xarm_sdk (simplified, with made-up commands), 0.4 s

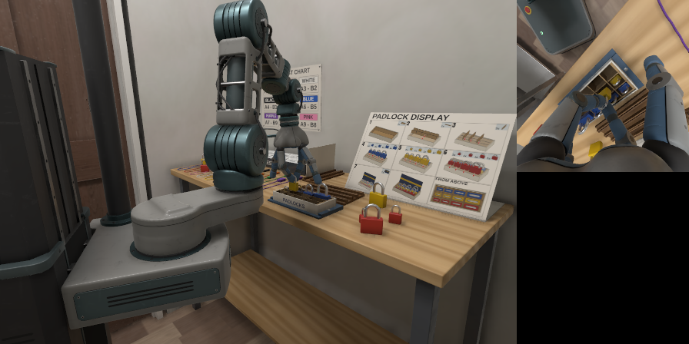R 432 261 906, 4 -8 -100, 92 40 0, 0, tips 0 -7 157, 97 0 156, 0 8 157, -98 0 156. Base. Camera 90 -571 1146, 26 94 -24, 96 -27 -4
arm.set_servo_cartesian([432.3, 261.1, 906.0, 179.8, 5.1, 113.6])
arm.set_gripper_position(0)
arm.move_thumb(0.0, -7.1, 156.8)
arm.move_index(97.5, 0.0, 156.0)
arm.move_middle(0.0, 7.8, 157.0)
arm.move_ring(-97.6, 0.0, 155.7)
base.move(0.0, 0.0, 0.0)

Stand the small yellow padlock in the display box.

arm.set_servo_cartesian([432.8, 261.3, 895.7, 179.7, 5.0, 113.7])
arm.move_thumb(0.0, 1.9, 151.8)
arm.move_index(97.4, 0.0, 156.0)
arm.move_middle(0.0, -6.3, 149.0)
arm.move_ring(-98.3, 0.0, 155.7)
base.move(0.2, 0.0, 0.0)
